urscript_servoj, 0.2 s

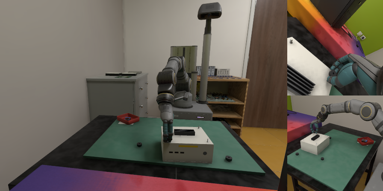R joints 15 50 9 56 1 38 -12, 686 -80 759, 0 0 -100, 100 1 0, 18, tips 13 24 104, 20 54 105, 5 55 106. Torso joints 337. Base. Camera 1182 -65 1010, -96 -19 -21, -20 98 0
servoj([0.2571, 0.8767, 0.1508, 0.9779, 0.0172, 0.6601, -0.2164])
rq_move(198)
set_thumb([0.013, 0.024, 0.104])
set_index([0.020, 0.054, 0.105])
set_middle([0.005, 0.055, 0.106])
set_torso([0.337])
set_base([0.000, 0.000, 0.0000])

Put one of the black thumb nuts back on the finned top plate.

servoj([0.2208, 0.8813, 0.1027, 0.9606, 0.0001, 0.6616, -0.1303])
rq_move(175)
set_thumb([0.013, 0.019, 0.104])
set_index([0.020, 0.059, 0.105])
set_middle([0.005, 0.060, 0.105])
set_base([0.000, 0.000, 0.0001])
